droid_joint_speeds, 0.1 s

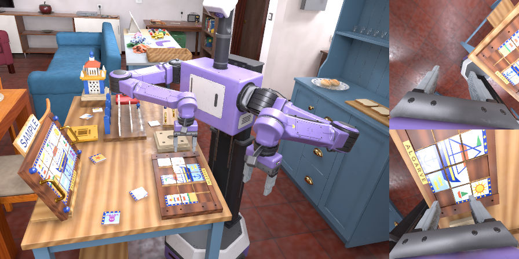R joints 88 17 86 128 -61 -106 -86, 260 21 95, 0 1 -100, 78 -63 0, 67. L joints 123 104 73 128 -35 -136 -105, 339 421 191, -1 0 -100, -4 -100 0, 67. Torso joints 717. Base. Camera 979 725 733, -65 -59 -48, -70 71 6

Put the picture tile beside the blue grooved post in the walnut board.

[0.06, 0.92, 0.13, 0.17, 0.23, -0.15, -0.26, 0.29, 0.01, 0.03, -0.06, 0.00, -0.08, 0.06, -0.07, 0.29, 0.015, 0.000, 0.000, 0.00]
